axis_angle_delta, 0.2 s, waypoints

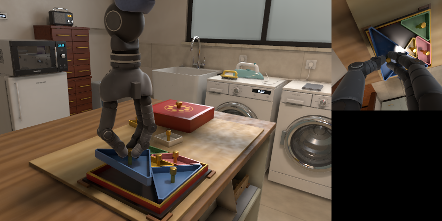R 722 163 113, 0 -2 -100, -44 -90 2, 2, tips 0 -13 177, 15 12 178, -15 10 179. Camera 398 580 352, 47 -84 -28, -87 -49 3

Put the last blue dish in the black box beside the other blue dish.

position: -0.5 0.6 -1.4; rotation: 0.04 0.03 1.00 6.2; gripper: 0.0; thumb: 0.0 0.4 -0.1; index: 0.0 -0.2 0.0; middle: 0.0 -0.3 -0.1
